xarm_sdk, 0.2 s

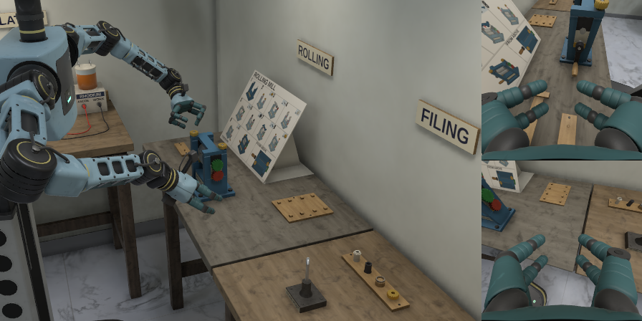R 461 -217 977, 66 38 -64, 50 -87 0, 47, tips 19 -31 131, 19 32 131, -19 31 131, -19 -31 131. L 459 418 926, 33 -78 -54, -92 -39 1, 35, tips 19 26 110, 19 -26 110, -19 -26 111, -19 26 110. Base. Camera 383 -1448 1681, 12 89 -44, 99 -13 0
right.set_servo_cartesian([460.7, -216.5, 977.1, 180.0, -50.1, 30.0])
right.set_gripper_position(357)
right.move_thumb(18.6, -31.4, 130.8)
right.move_index(18.6, 31.7, 130.8)
right.move_middle(-18.6, 30.6, 131.1)
right.move_ring(-18.6, -30.8, 130.9)
left.set_servo_cartesian([459.0, 417.9, 925.7, 179.1, -57.2, -66.2])
left.set_gripper_position(268)
left.move_thumb(18.5, 25.7, 110.1)
left.move_index(18.6, -25.8, 110.5)
left.move_middle(-18.6, -26.3, 110.6)
left.move_ring(-18.6, 26.1, 110.4)
base.move(0.0, 0.0, 0.0)

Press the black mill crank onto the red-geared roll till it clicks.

right.set_servo_cartesian([460.8, -216.5, 977.2, 179.9, -50.0, 30.0])
right.set_gripper_position(356)
right.move_thumb(18.7, -31.9, 130.8)
right.move_middle(-18.6, 30.9, 131.1)
right.move_ring(-18.6, -31.0, 130.9)
left.set_servo_cartesian([462.1, 474.1, 965.0, 179.6, -51.5, -61.6])
left.set_gripper_position(270)
left.move_thumb(18.5, 25.8, 110.2)
left.move_index(18.6, -25.8, 110.1)
left.move_middle(-18.6, -26.5, 110.7)
left.move_ring(-18.6, 26.6, 110.5)
